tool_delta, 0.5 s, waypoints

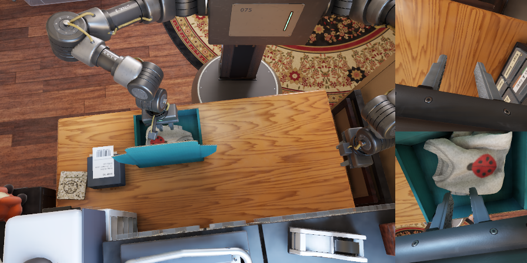R -138 1027 327, 8 99 -10, -99 7 -11, 27. L 441 978 212, 0 100 -1, 11 -1 -99, 46. Base. Camera 1160, -3 96 29, 100 3 0

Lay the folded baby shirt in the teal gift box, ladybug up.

R498450535499495500500 L500500500 B500500500
